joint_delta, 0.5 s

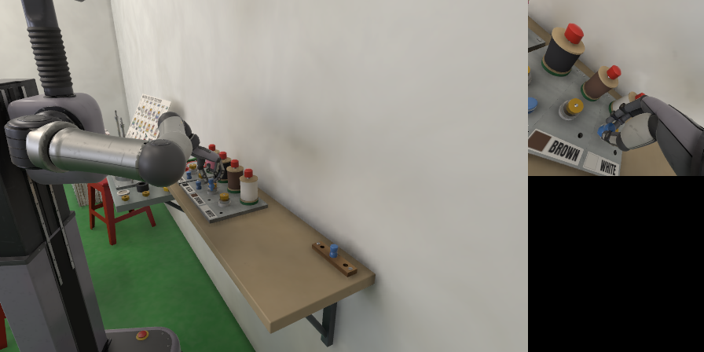R joints 85 24 91 127 -132 -94 92, 393 73 88, 0 0 -100, 99 16 0, 10, tips 12 27 105, 20 50 106, 4 51 105, -9 36 47. Torso joints 767. Base. Camera 491 -835 462, 7 92 -38, 100 -7 -1

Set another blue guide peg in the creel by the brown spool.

R477474464496458508524490t501514496i498491497m500493497r500500500 T495 B500500500
